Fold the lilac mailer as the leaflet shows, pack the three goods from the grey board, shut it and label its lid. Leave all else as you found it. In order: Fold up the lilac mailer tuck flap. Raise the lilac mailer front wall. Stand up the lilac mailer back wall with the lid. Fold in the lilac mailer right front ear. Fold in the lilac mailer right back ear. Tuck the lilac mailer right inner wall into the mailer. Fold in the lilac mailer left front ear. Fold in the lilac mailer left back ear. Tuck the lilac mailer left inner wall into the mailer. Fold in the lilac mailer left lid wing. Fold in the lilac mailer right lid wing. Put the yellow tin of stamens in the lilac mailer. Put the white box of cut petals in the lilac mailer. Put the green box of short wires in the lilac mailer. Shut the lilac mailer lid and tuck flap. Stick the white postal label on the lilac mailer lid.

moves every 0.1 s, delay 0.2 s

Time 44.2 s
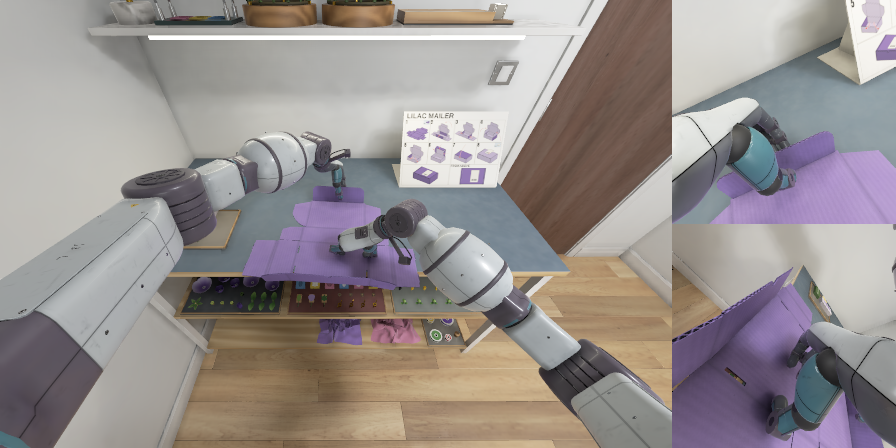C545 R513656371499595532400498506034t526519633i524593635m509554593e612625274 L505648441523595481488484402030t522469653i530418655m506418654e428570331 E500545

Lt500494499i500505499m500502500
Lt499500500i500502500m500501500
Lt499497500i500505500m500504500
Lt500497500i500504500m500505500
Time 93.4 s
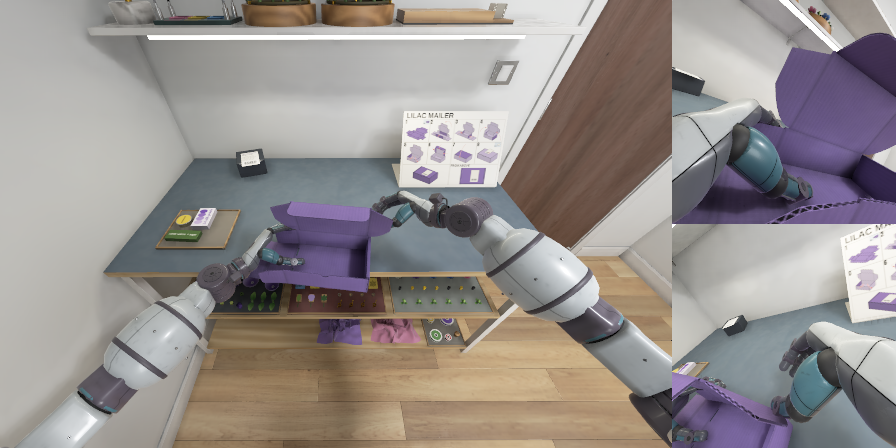C545 R528627380421562503504500600045t521526653i530591654m506591654e634615259 L469651374590538522505541409091t537495654i530383654m506384655e373633238 E500545

R475490507t501500500m501500500 Lt485506499
R484495505t501506500i500496500m500498500 Lt484505499
R490496504499499500500t501515497i500490498m500495499
R492497504t501519496i499488497m500493498
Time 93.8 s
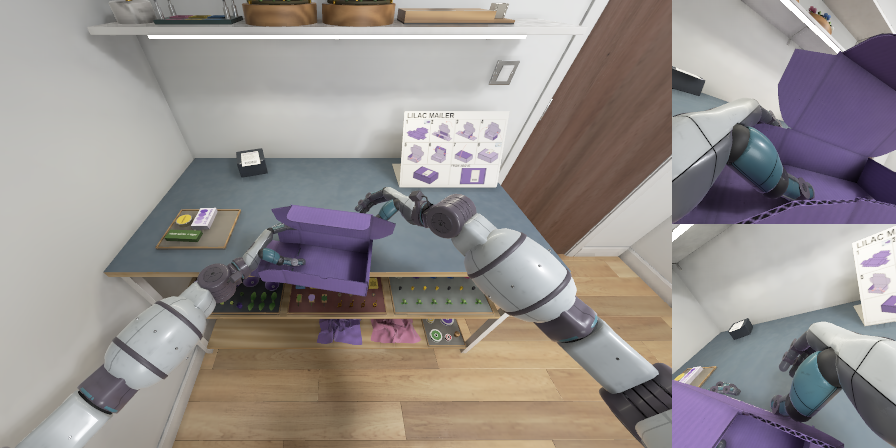C545 R519623381421562505505499600043t521527653i530590654m506590654e628619262 L469651374590538522505541409092t538496654i530383654m506384655e373633238 E500545

R494498504t502523493i499485496m500490497
R496499503t502521494i500486497m500491498
Rt501514496i500490498m500493499
Rt498479507i501511504m500504503
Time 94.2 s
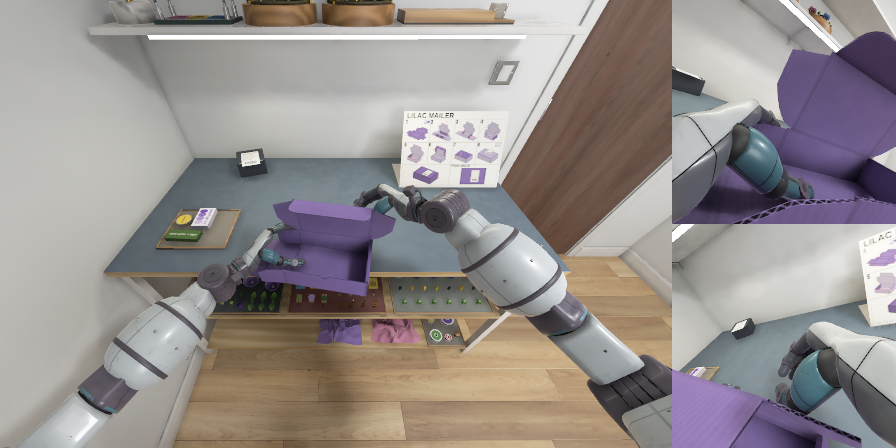C545 R516622382421562503504500600008t523549648i529575651m506581652e625619266 L469651374590538522505541409092t537496654i530383654m506384655e373633238 E500545

Rt498481507i500510504m500505503
Rt498487505i500505503m500501502 Lt484506500
Rt499502501m500496501
Ri500495500 Lt484506499
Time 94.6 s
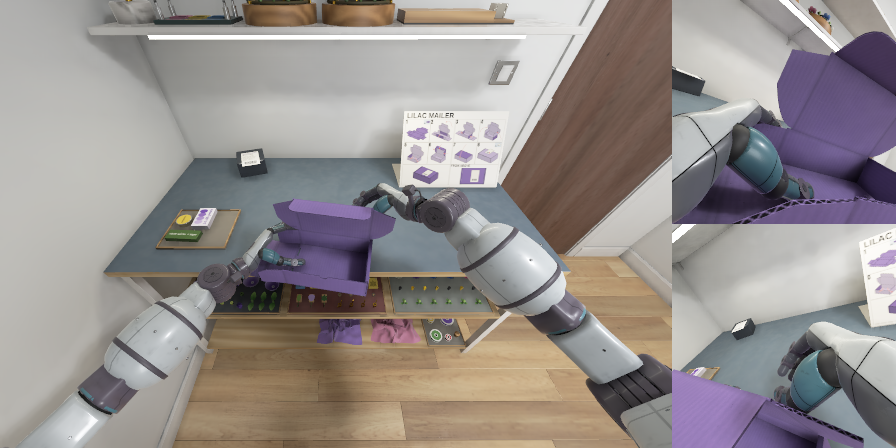C545 R515621382421562503504500600023t522538653i530580654m506582654e625620266 L469651374590538522505541409092t537496654i530383654m506384655e373633238 E500545

Ri500495500m500495500 Lt484504499
Rt501500500i500499500m500499500 Lt484501500i500503501m500502500
Rt501507498i500496499m500497499 Lt484500500
Rt500500501i500499500m500498500 Li500504501m500503500
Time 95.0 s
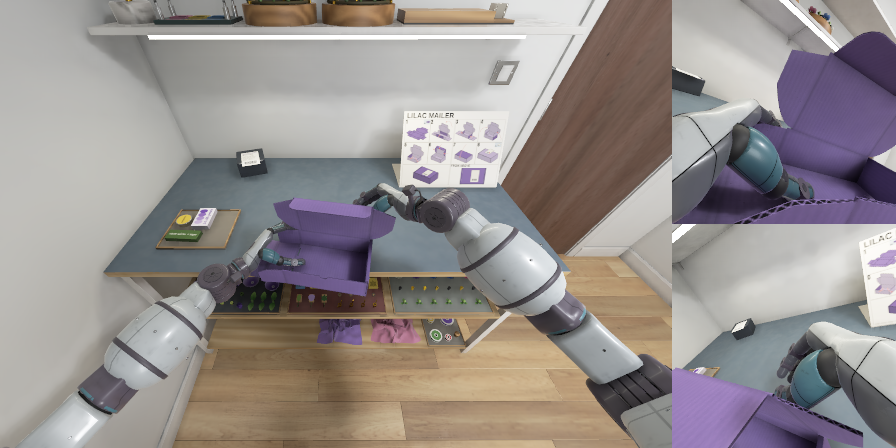C545 R515621382421562503504500600013t521543653i530575655m506577655e625620266 L469651374590538522505541409092t537496654i530383654m506384655e373633238 E500545

Rt500501500i500498500 Lt484502500i499502500m500501500
Rt500507498i500494499m500496499
Rt500498500i500499500m500499500 Lt484503500i499500500
Ri500501501 Lt484504499
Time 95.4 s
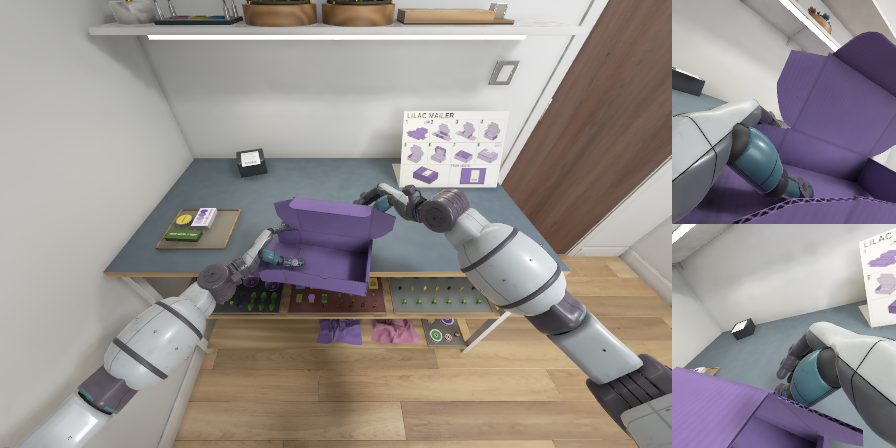C545 R515621382421562503504500600007t522546653i530572654m506574654e625620266 L469651374590538522505541409089t537496654i530386655m506386655e373633238 E500545

Ri500503501
hold
Rt500498501 Lm500499500
hold
hold
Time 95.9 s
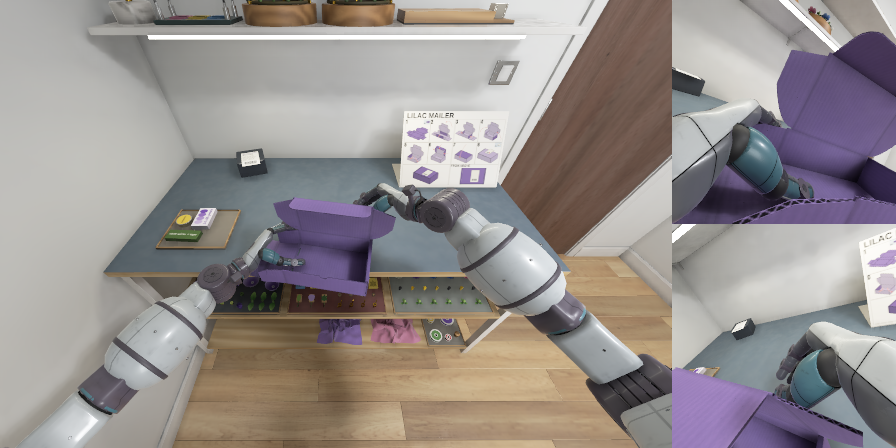C545 R515621382421562503504500600011t521542654i530573655m506573654e625620266 L469651374590538522505541409090t537496654i530385655m506386655e373633238 E500545

R511498501t500499500i500502500m500501500 Lt484504500
R523495500t500500499
R537491499t500497499i500504500m500504500e527481487
R546491497501501499500t500499500i500501500m500501500e533477482
R548494492502503495500t500496500i500504500m500504500
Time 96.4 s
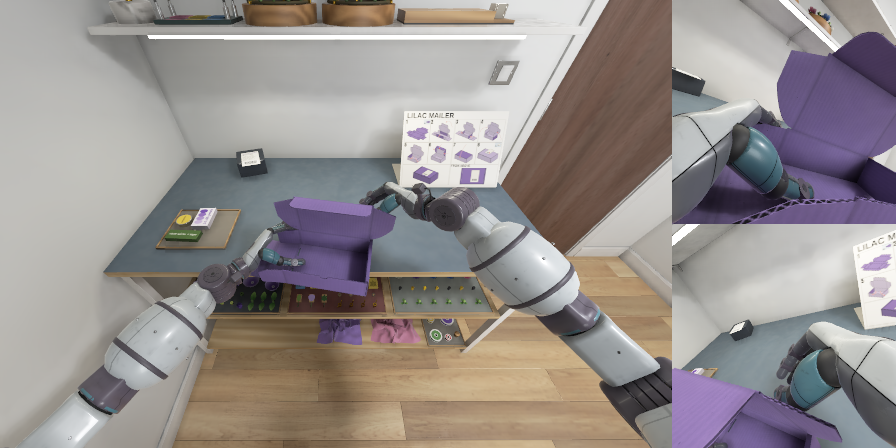C545 R525619382421562504504500600013t521541653i530575655m506575654e632615263 L469651374590538522505541409091t537496654i530385655m506385655e373633238 E500545

R545500488503506492500t500498500i500502500m500502500
R541502485504507491500t500495500i500505500m500505500
R536505482505506490500t500499500i500501500m500501500
R524505474507502489500t500496500i500504500m500504500
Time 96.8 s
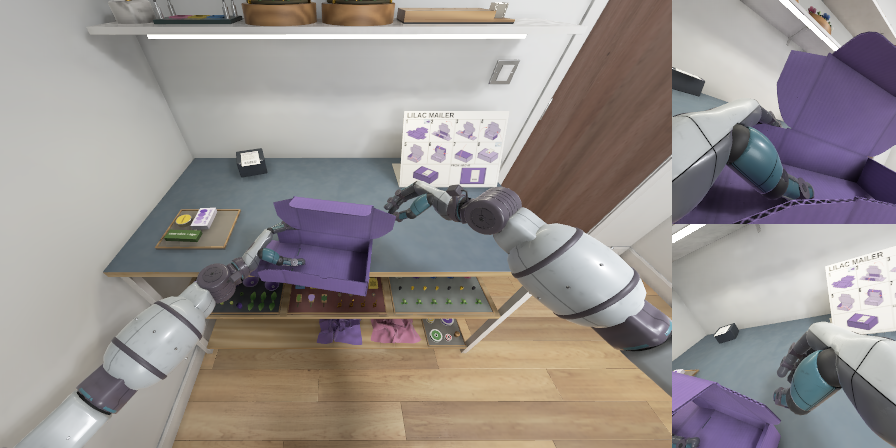C545 R545617377429569513512494599021t521538653i530578655m506579654e645606250 L469650374590538522505541409090t537496654i530385655m506385655e373633238 E500545

R510505465509497489500t500499500i500501500m500501500
R497506457510493489500t500495500i500505500m500505500
R489506454510490489500t500499500i500501500m500501500
R486505460510489489500t500496500i500504500m500504500
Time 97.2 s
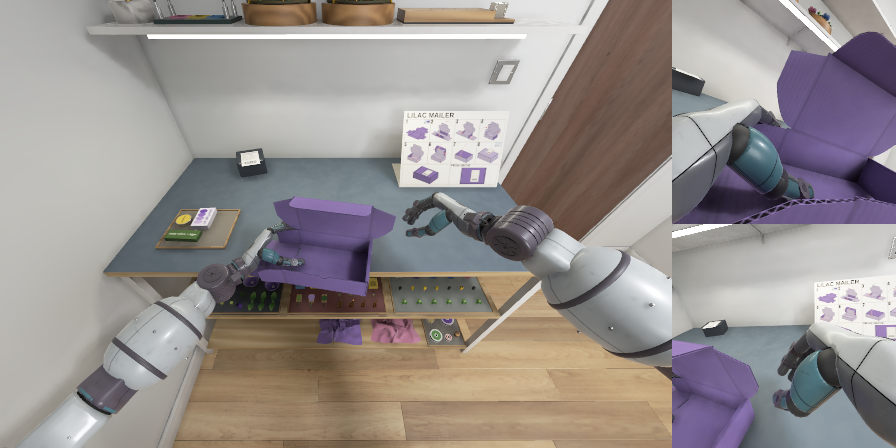C545 R551620362440577521508479597027t521535653i530582655m506582654e653599236 L469650374590538522505541409090t537496654i530385655m506385655e373633238 E500545

R486505470509488488500t500499500i500501500m500501500
R485505482508489488500t500495500i500504500m500504500
R485504492507489487500t500499500i500501500m500501500
R486503498507489487500t501496500i500504500m500504500
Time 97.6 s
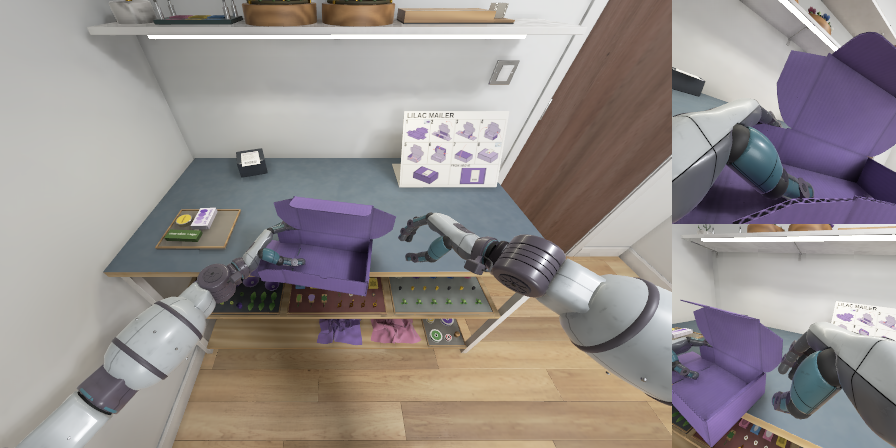C545 R546622348451584525487465593033t521531653i530585655m506585654e657595230 L469651374590538522505541409090t537496654i530385655m506385655e373633238 E500545

R487503501508490486500t501499500i500501500m500501500
R486504501508490486500t500495500i500504500m500504500
R486503500508490487500t500499500i500501500m500501500
R487503500508490487500t500495500i500504500m500504500
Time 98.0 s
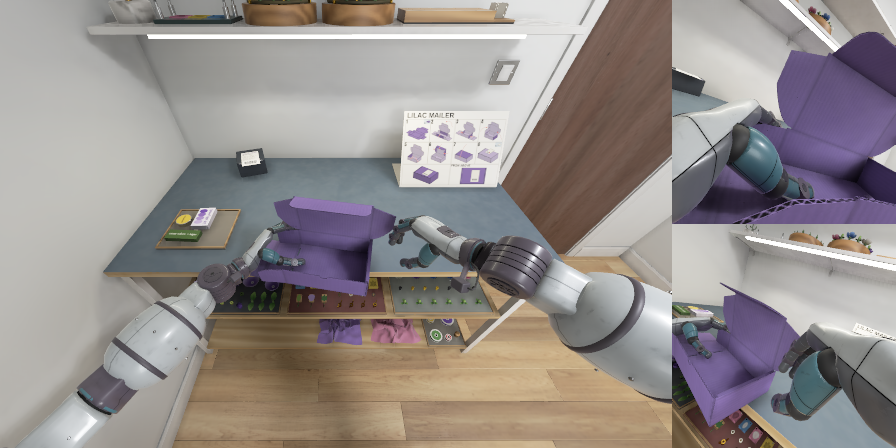C545 R541623347464589528468460586038t522529653i530588655m506588654e656595234 L469651374590538522505541409090t537496654i530385655m506385655e373633238 E500545

R487503500508490486500t500499500i500501500m500501500
R487503500507490486500t500496500i500503500m500503500
R487503501507490487500t500499500i500501500m500501500
R487504501508490487500t500497500i500503500m500503500
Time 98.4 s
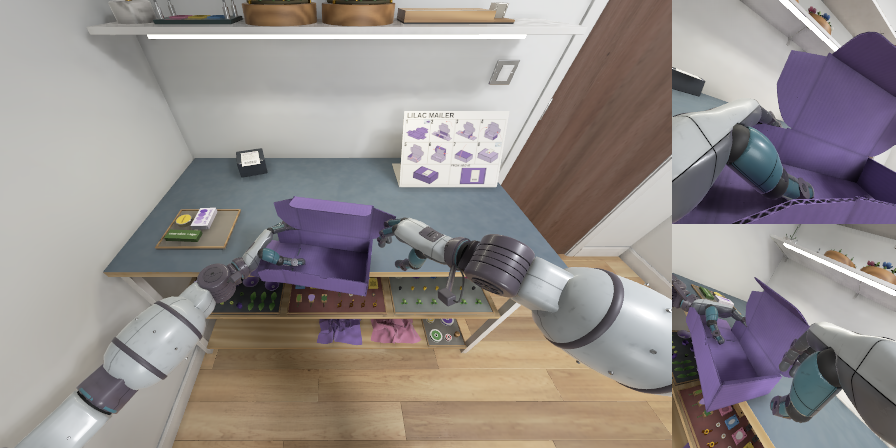C545 R535624347480591536445460573045t521525653i530591655m506591655e654596243 L469651374590538522505541409090t537496654i530385655m506385655e373633238 E500545

R487504500508490486500t500499500i500501500m500501500
R488504500507490486500t500498500i500502500m500502500e495498518
R487504500507490486500
R487504500508490487500t500498500i500502500m500502500
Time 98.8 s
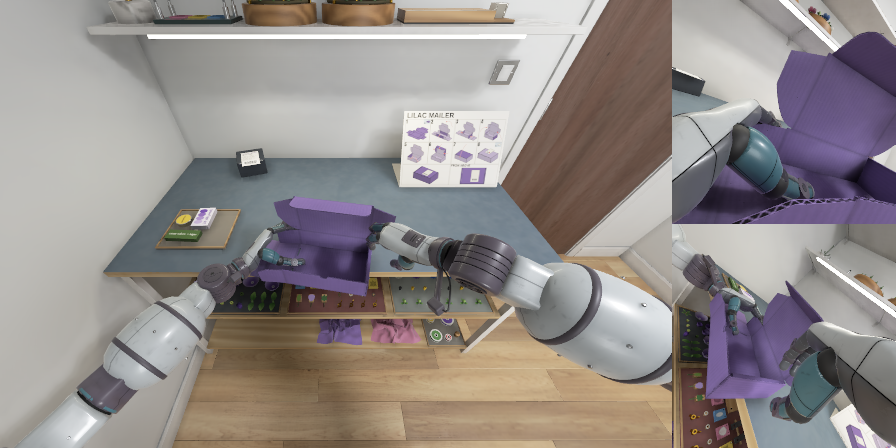C545 R530626347493589544427465558050t521523653i530593655m506593655e651597250 L469651374590538522505541409090t537496654i530385655m506385655e373633238 E500545

R487504500508489487500i500501500
R488504499507490486500t500498500i500501500
R487504499507490486500i500501500m500501500
R487505500508490486500i500502500m500501500
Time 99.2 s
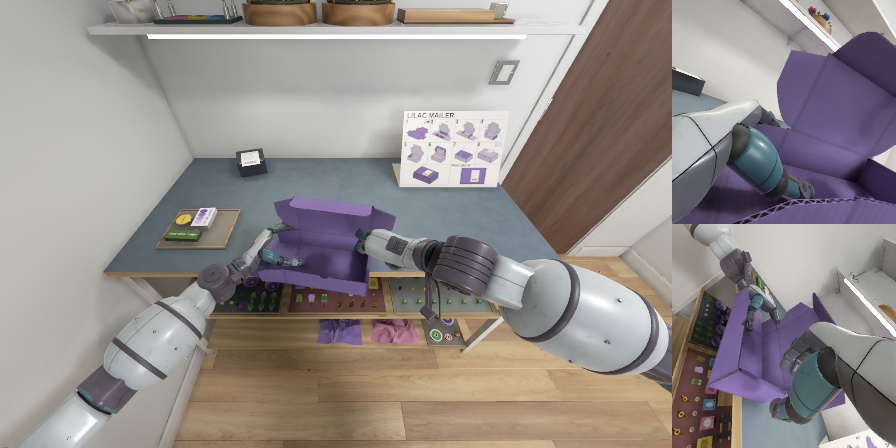C545 R526627347502584554414474544053t521522653i530595655m506595655e649598255 L469651374590538522505541409090t537496654i530385655m506385655e373633238 E500545

R486505500508490487500t500499500m500501500
R484505502508490487500t500498500i500502500m500502500
R482505505508491487500i500501500
R474505514509494490500t501496500i500503500m500504500
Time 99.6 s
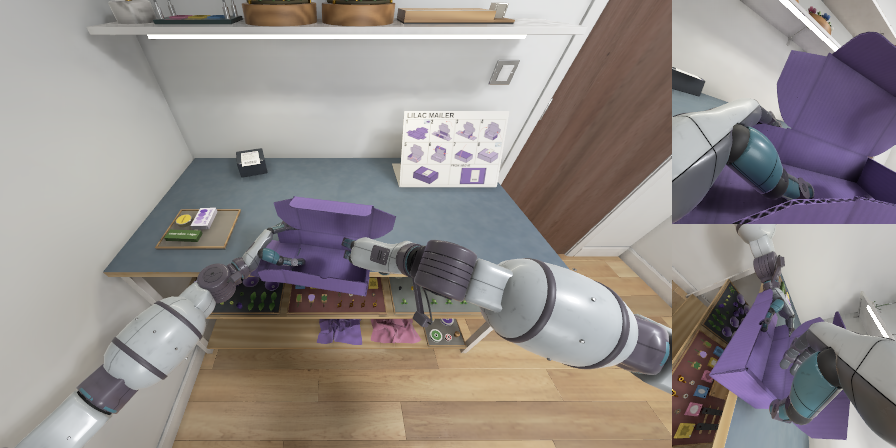C545 R519628348511574566404491526056t521520653i530596655m506596655e643600263 L469651374590538522505541409090t537496654i530385655m506385655e373633238 E500545

R469504524508496493500t501499500i500501500m500501500
R479502535505498496500t500497500i500503500m500503500
R493499541503499499500t500498500e488496521
R503497538m500501500
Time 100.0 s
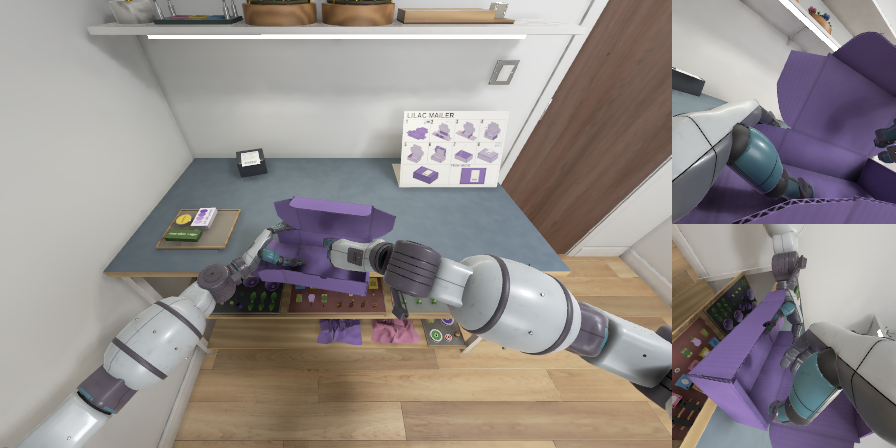C545 R509629357515565574402500519061t521518653i530598655m506599655e632606274 L469651374590538522505541409090t538496654i530385655m506385655e373633238 E500545

R506496532
R505496524
R503496518
R502498510
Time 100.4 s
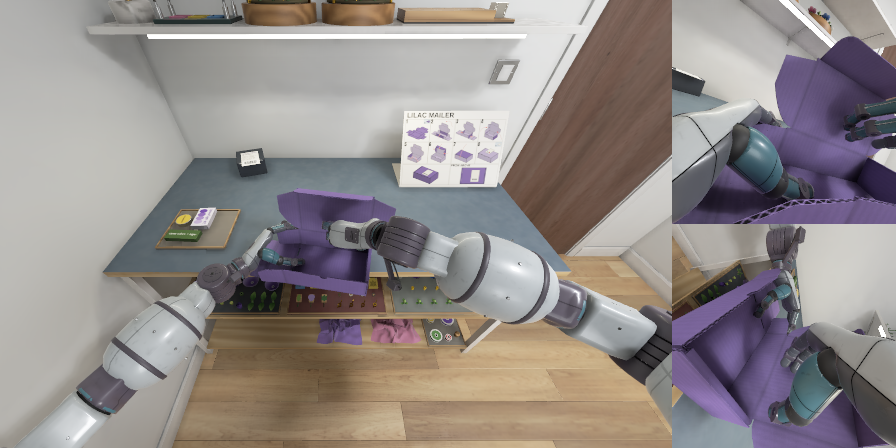C545 R510627371514564575402500518064t521516653i530600655m506600655e631602280 L469650374590538522505541409091t537496654i530384655m506385655e372633238 E500545

R501500503
R499501493
R497503484499500500500
R494513481497497500500
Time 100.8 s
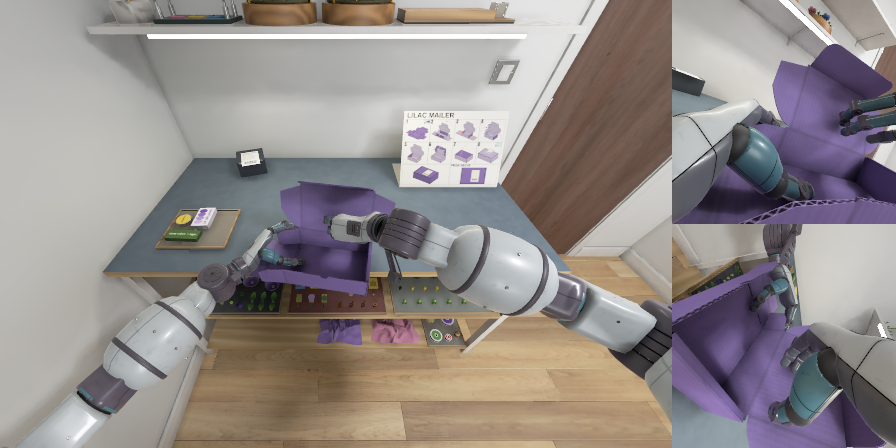C545 R511626372514564575402500518064t521516653i530600655m506600655e631601280 L469650374590538522505541409091t537496654i530384655m506385655e373633238 E500545

R491524482495494500500
R492534492494492500500
R495538503495492501500
R498534508497495501500
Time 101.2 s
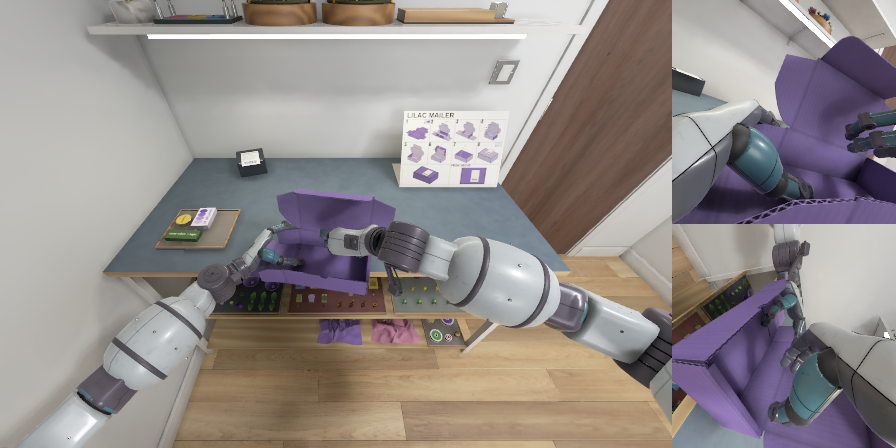C545 R507636364508569572401501511064t521516653i530600655m506600655e632603278 L469650374590538522505541409091t537496654i530384655m506385655e373633238 E500545

R500525508
R501513505499500500500
hold
R500501501
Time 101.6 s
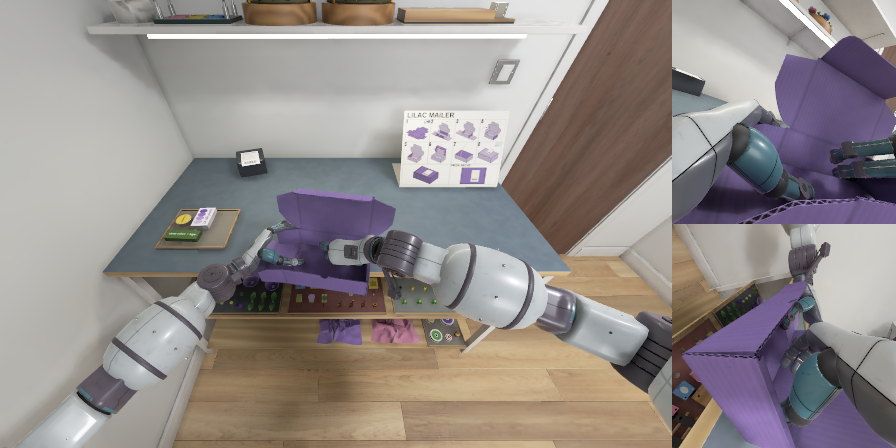C545 R507646367505570571400500506064t521516653i530600655m506600655e631604277 L469650374590538522505541409091t537496654i530384655m506385655e373633238 E500545

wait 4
R499501501
hold
hold
hold
R500500503
R501501506500499500500
R501501510500497500500
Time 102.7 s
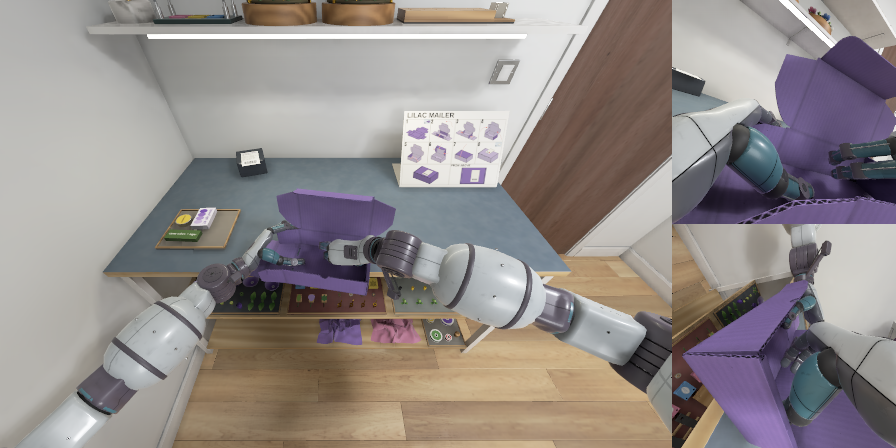C545 R507646367505571570400500507064t521516653i530600655m506600655e631604277 L469650374590538522505541409091t537496654i530384655m506385655e373633238 E500545

R501501513500496500500
R499501514500494500500
R499502514499492500500
R499502515499492500500
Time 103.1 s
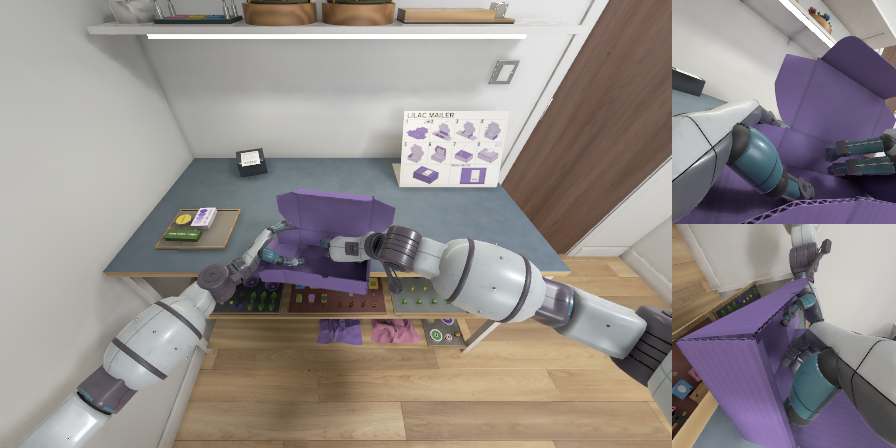C545 R507646371502571571400500502064t522516653i530600655m506600655e631601281 L469650374590538522505541409090t537495654i530384655m506385655e373633238 E500545

R499501514500492500500e502478514
R499501512500493500500t498499500
R500501510500495500500
hold
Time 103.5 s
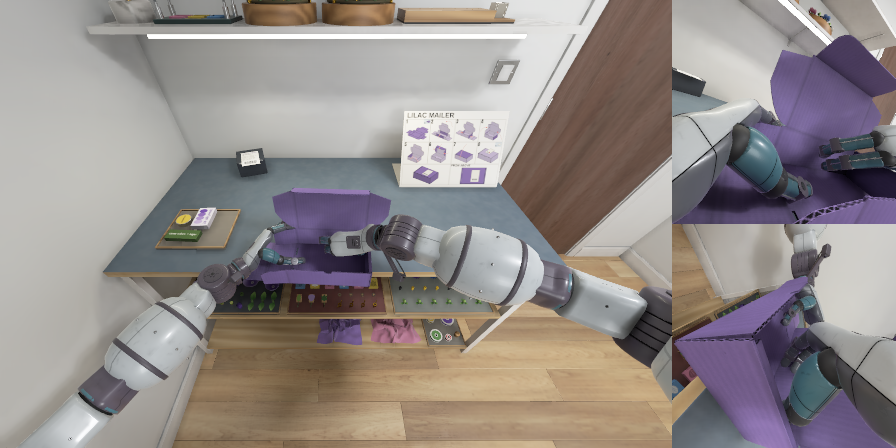C545 R506646376494570571400500491063t523516653i530600655m506600655e632593286 L469651375590538523506542409087t536492655i529384655m506385655e374634238 E500545

R501502503499500500500t497499501
R501502498496501501500
R501504492494502502500t497498501
R500505484491504502500t500499500
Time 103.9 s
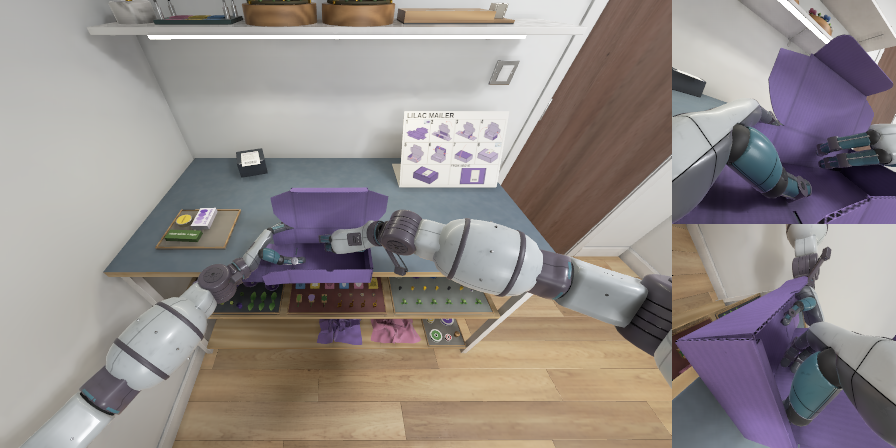C545 R505647377492571570401500488063t521517653i530600655m506600655e632592287 L469651375590537523506542409086t536492655i529384655m506385655e374634238 E500545

R500506478488506502500t501500499
R500508478490505502500t502500499
R500510481495502501500
R501508490t503498500
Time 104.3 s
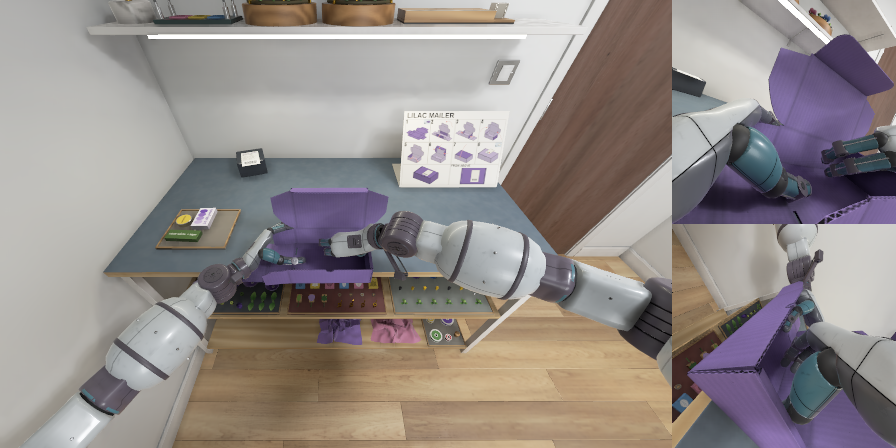C545 R505648370493579561400496494064t519516654i530600655m506600655e632593286 L469651375590537523506542409086t536492655i529384655m506385655e374634237 E500545

hold
R502502500500500501500t503497500
Rt502496500
Rt502497500i500499500m500499500
hold
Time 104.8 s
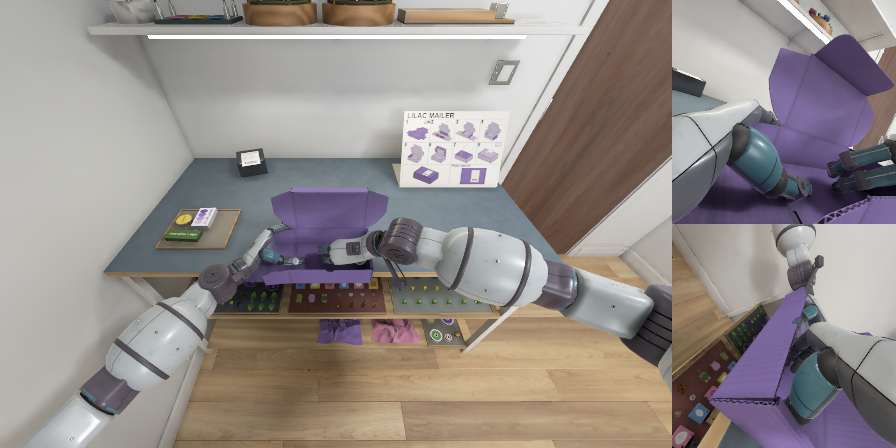C545 R505651365495582557400496496062t521517653i530600655m506600655e633594284 L469651375590537523506542409086t536492655i529384655m506385655e374634237 E500545

R501503501t501500500i500498500m500498500
R499503502t500504500i500497500
R499504502t501514498i500491499m500495499
R499509503t501525496i500484498m500492498
R499515503t501524495i500483497m500491498
R501518503t499490502i501500501m500502501
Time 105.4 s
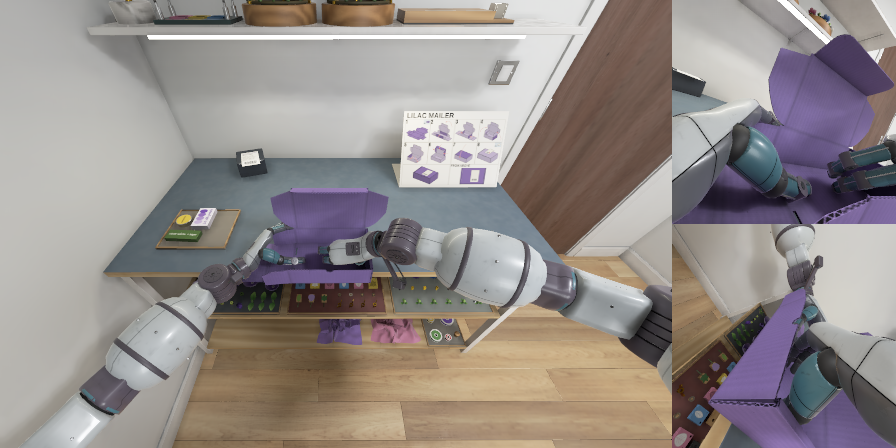C545 R504651365493582557400495496051t522525653i529597654m506596654e632595284 L469651375590538523506542409086t536492655i529384655m506385655e374634238 E500545

R500501502500500500500t499481503 L500502502500500500500
Rt499475504i502505502
R499502503t501482501i503504501
Rt502487501i501502500 Li501499500m500498500
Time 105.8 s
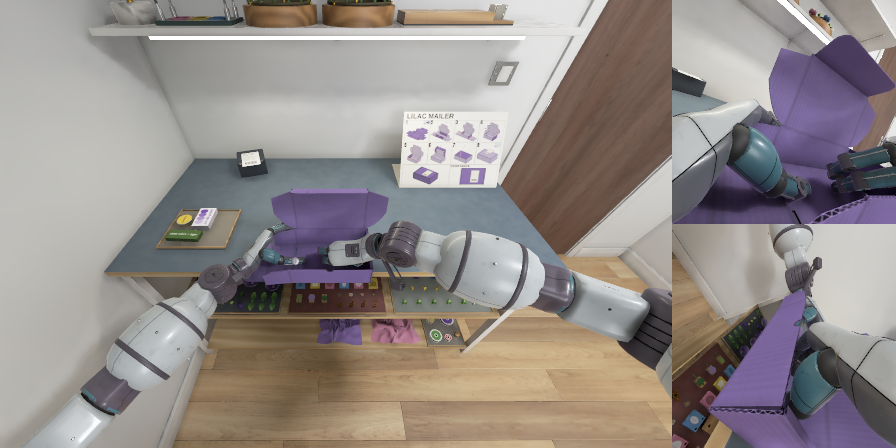C545 R503651365491581557400492496049t520526653i529595655m506595655e632596283 L469650375590537523507541409087t533493655i529385655m506385655e373634238 E500545

hold
hold
R501507501499500499500t503499500 L499507499501501502500
R503513502499500498500t503501500 L499509497502501503500
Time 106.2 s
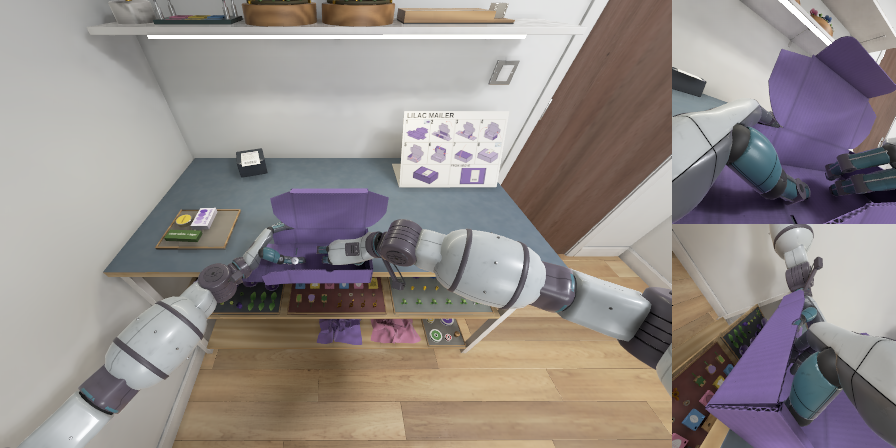C545 R503651365492581558400493496062t520513654i530596655m506596655e632596284 L469650375590537523507541409089t532494655i530385655m506384655e373634238 E500545

R503517502499500497500t504502500 L499509497503501503500i500501500m500502500
R503520502t504503500 L499509499
R502521503499501498500t505503500
Rt507504500
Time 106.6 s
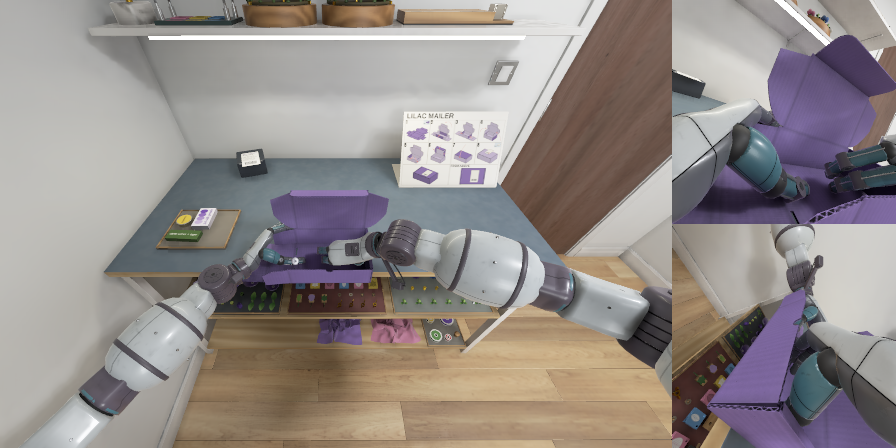C545 R503652366492581558400494495062t518514653i528597654m506596655e632596285 L469650375590538524506543410085t533490655i530384655m506384655e374635238 E500545

Rt508505500i504499501
R502520504t509506500
Rt510507500i504498501
Rt511508500i505498501 Le508506496
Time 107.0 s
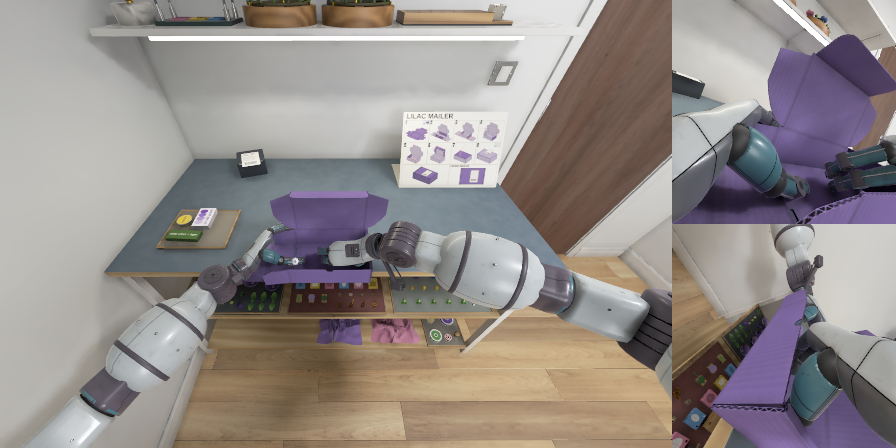C545 R504652366492581558400493496062t517515653i527598654m506596655e632596284 L469650375590538523506543410084t533489655i530384655m506385655e374635238 E500545

Rt511508500i505497501 Le515512493
Rt512509500i505496501 Le521518490
Rt512510500i506496501 Le525520489
Rt513511500i506495501 Le529520489
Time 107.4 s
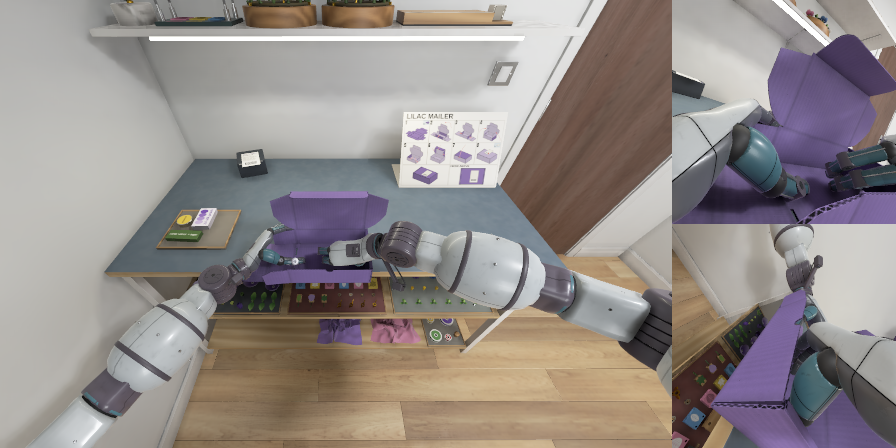C545 R504652366492581558400493495062t518515653i528599654m506596655e632596284 L469651375590538523505543410085t533490655i530384655m506385655e376636237 E500545

Rt513511500 Le532521489
Rt512512500i505494501 Le535522489
Rt512512500i505494500 Le537521490
Ri505493500 Le540520491
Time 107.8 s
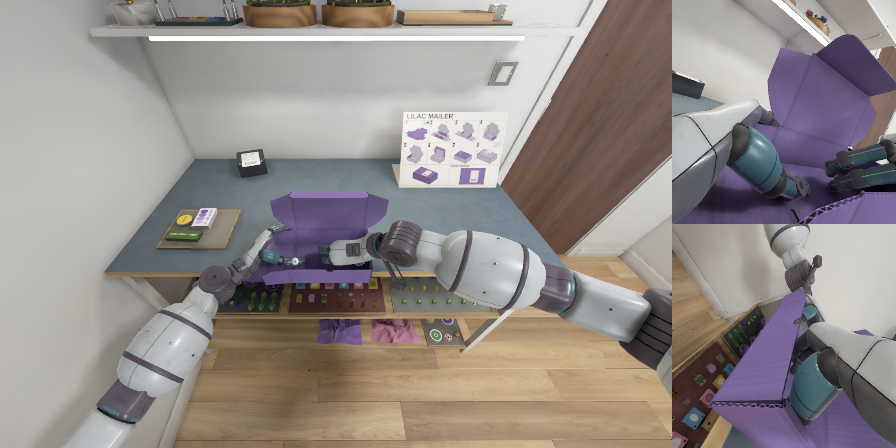C545 R504651366492581558400493496060t520517653i529598655m506596655e632596284 L469650375590538523505543410085t533490655i530384655m506385655e386643233 E500545

Rt512511500 Le543519492
Le545518494
Rt513511499i504492500 Le546516496
Le538512498
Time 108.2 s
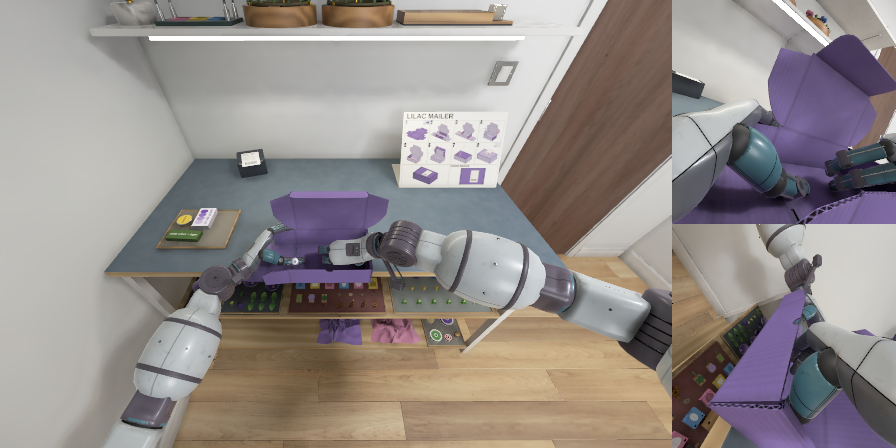C545 R504651366492581558400493496058t520519653i530598655m506596655e632596284 L469650375590538523505543410085t533490655i530384655m506385655e401651229 E500545

Ri504491500
L499509501
hold
Ri504490500
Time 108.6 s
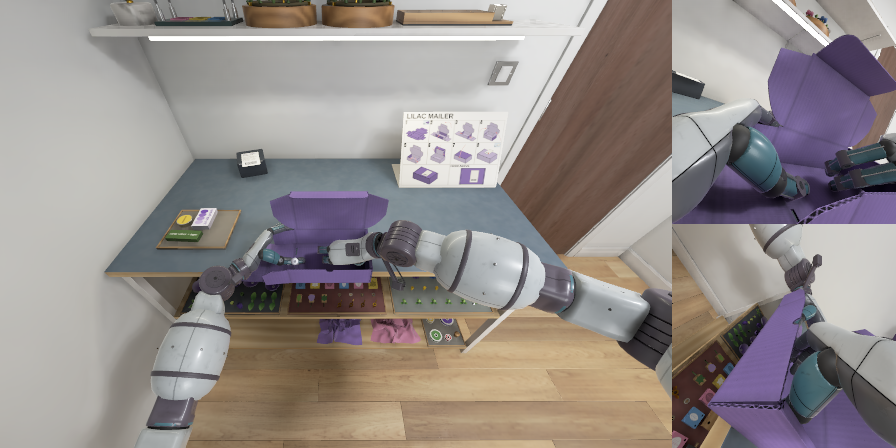C545 R504651366492581559400493496057t521520653i530598655m506596655e632596284 L469650375590538523505543410085t533490655i530384655m506385655e415656228 E500545

Ri504490499
L500505502t490511499i500501500
Ri503490499 L499498502i500501500m500499500
L491492503498501503500t489512499i500499500m500497500
Rt512509499 L476490503492501506500t490510499i501497500m500496500e468489507
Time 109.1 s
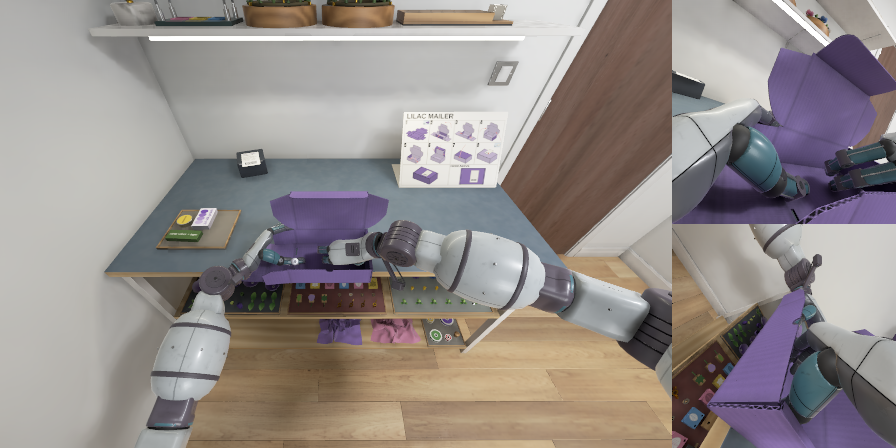C545 R504651366492581559400493496056t521520653i530598655m506596655e632596284 L469650375589538524505543410086t532491655i530384655m506385655e414656228 E500545

Ri503489500 L464490503489502509500t493507499
L459490502489503512500i500497500m500498500
L462487500491504515500t500504500i500497500m500497500
Ri503490499 L468483498495504517500t500503500
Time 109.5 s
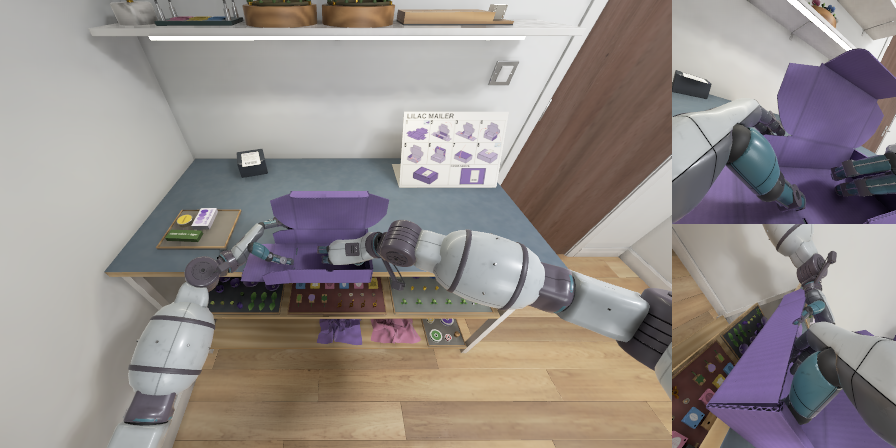C545 R504651366492581558400493496056t521520653i530597655m506596655e632596284 L458645374586549517500532405100t521502654i530382655m506382655e397649232 E500545

L473480497499506518500t500503500i500497500m500496500
Rt512508499 L474480496499507518500
Ri502490499 L478481492500507518500t500503500i500496500m500496500
L485487482500508517500i500498500
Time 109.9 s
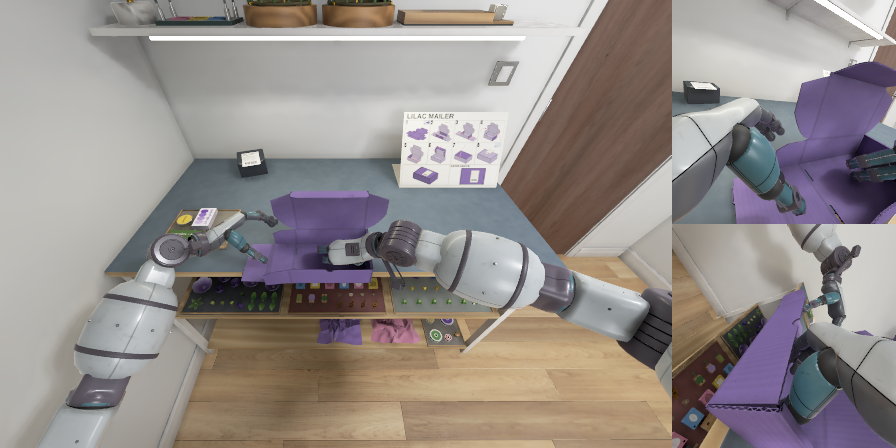C545 R504651366492581558400493496055t522521653i530597655m506596655e632596284 L445639372573567509488526404107t521506654i530378655m506379655e382641236 E500545

Ri502490499 L493494471501510516500t501503500i500497500m500497500
Rt512508499 L499500462502511515500e476484482
L503503456502512514500t500502500i500498500m500497500e478485477
L505504455501512514500t500501500e478483477
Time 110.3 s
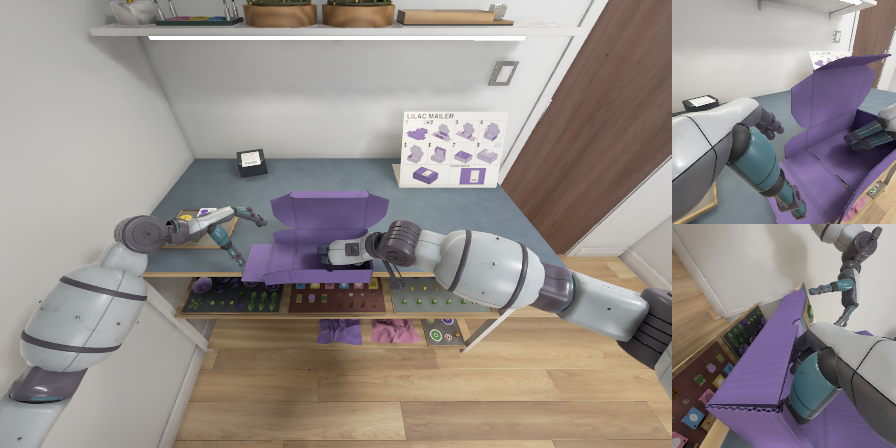C545 R504651366492581558400493496056t521520653i530597654m506596655e632596284 L437633361552586502468522408116t521510653i530373655m505374655e365628234 E500545

Rt512507500i503489500 L505503455501512514500t500502499i500498499m500497499
L506504455501512514500t500502499
L506508456501512513500t500502500i500496499m500498500
L509514458501512512500t500501500
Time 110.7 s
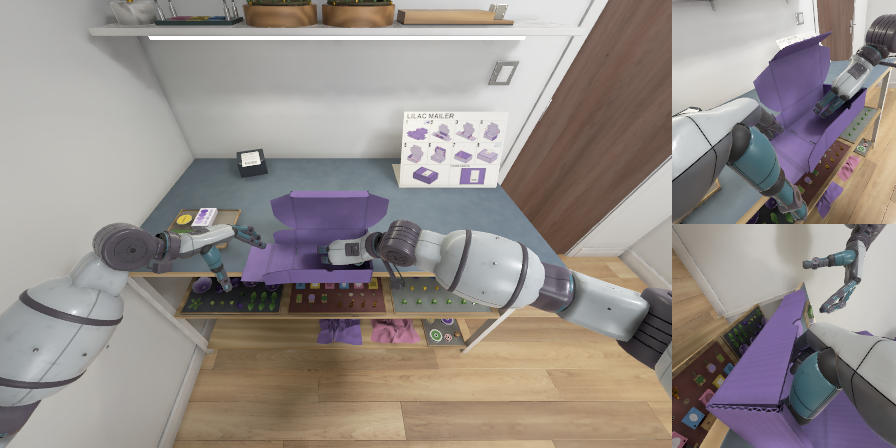C545 R503651366492581558400493495056t521520653i530596655m506596655e632596284 L438634340532595498449516416119t521512652i530375655m505371654e356620223 E500545

L510520466501510509500
L511524480500506504500e502503485
L509521493499503501500
L504512500
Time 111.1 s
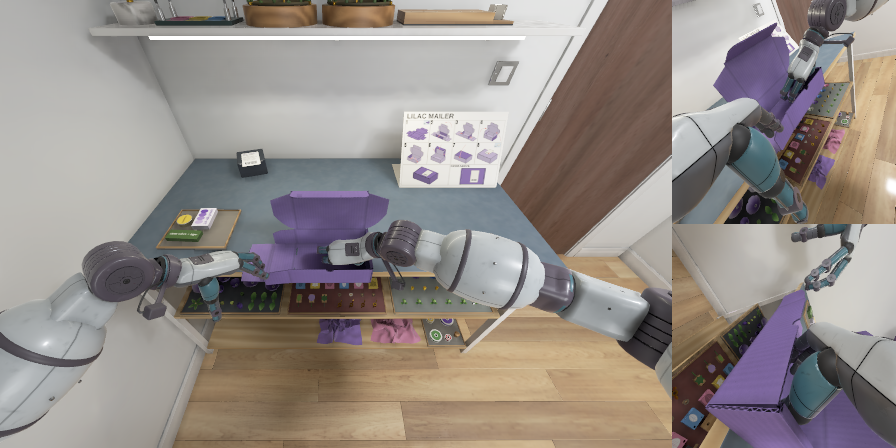C545 R503651366492581558400493495056t521520653i530596655m506596655e632596284 L440638324517599498435510424119t522513652i530371654m505370655e351615217 E500545

Rt512506500i503490499
hold
hold
hold
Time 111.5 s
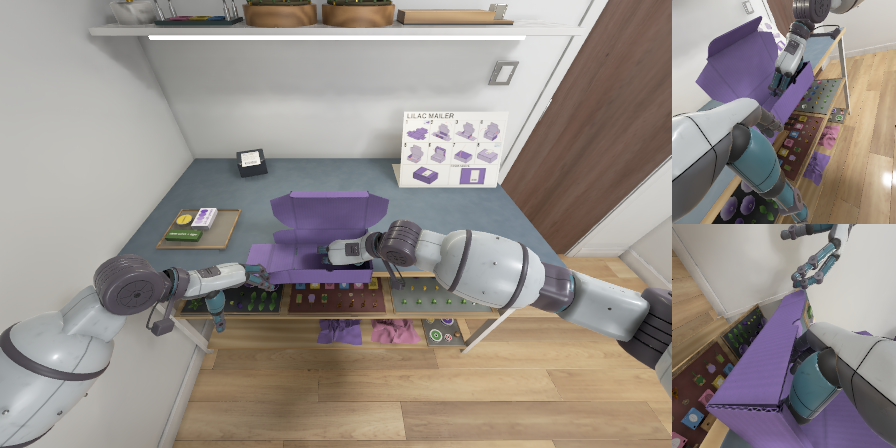C545 R503651366492581558400493495056t521520653i530596655m506596655e632596284 L442643321516599497433509426119t522513652i530370654m505370655e353617214 E500545

hold
L501501503
hold
hold
hold
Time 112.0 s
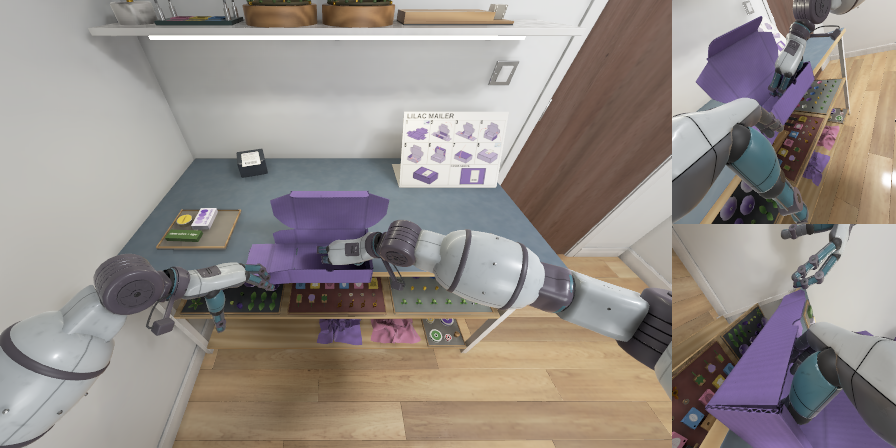C545 R503651366492581558400493496056t521520653i530596655m506596655e632596284 L442643322516599497433509426119t522513652i530370654m505370655e353617215 E500545

L500511505499501499500
L500519509499503498500
L496515523501508499500
L492507537502511500500
Ri502491499 L497502544501508500500e509507540
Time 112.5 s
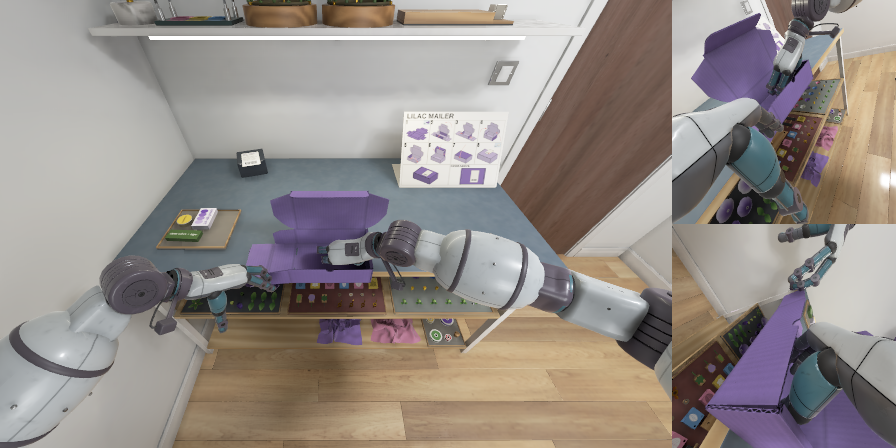C545 R503651366492581559400493496056t521520653i530596655m506596655e632596284 L442648324518598496431509428119t522513652i530370654m505370655e354618218 E500545

L507502544
L520501537
Rt513506500 L531501528
L538501514m500498499
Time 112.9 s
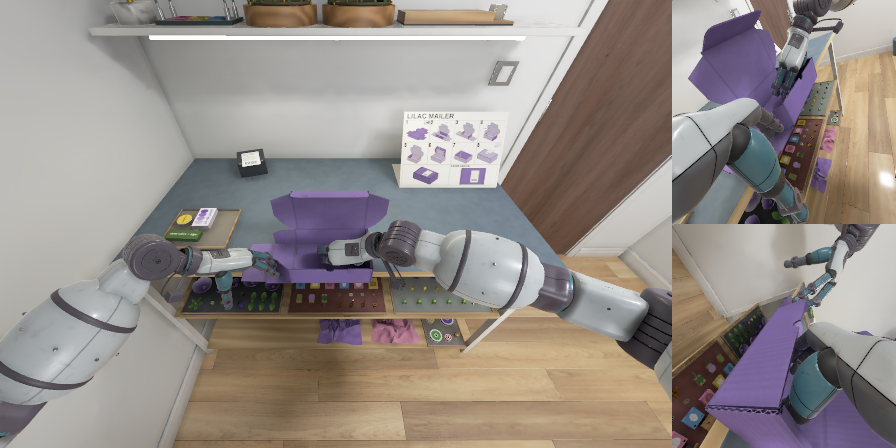C545 R503651366492581558400494496056t521520653i530596654m506596655e632596284 L443648341517598496424511436119t522514652i530370654m506371655e360622235 E500545

L540502503i500498499m500499500
L533502495
L523501493i500498499
L511501495i500498500
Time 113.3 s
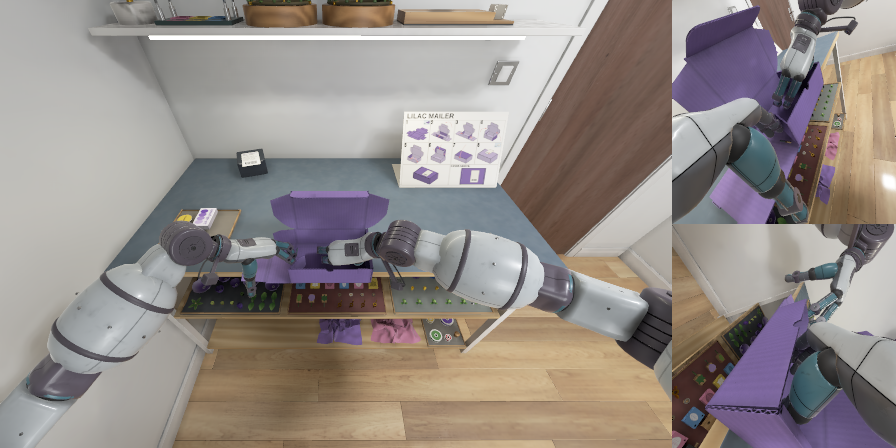C545 R503651366493581558400494496056t521520653i530596654m506596655e632596284 L457648345517598496424510435119t522513652i530372654m506369654e367627242 E500545

Rt512505500i503491500
Li501499500
hold
L499502504i501501500
